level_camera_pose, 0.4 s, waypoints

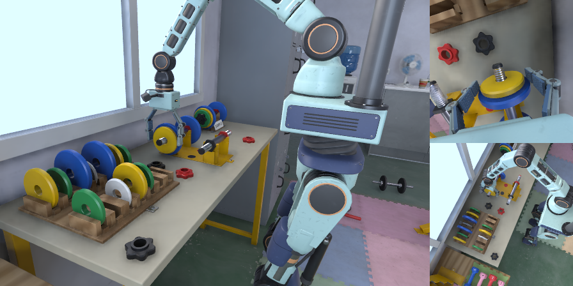R -171 311 951, 0 100 0, -92 0 40, 118. Base. Camera 377, 2 31 95, 100 -5 0
R457578488500600500408500540118 B500500500

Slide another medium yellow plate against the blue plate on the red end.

R457570487500600500408500540118
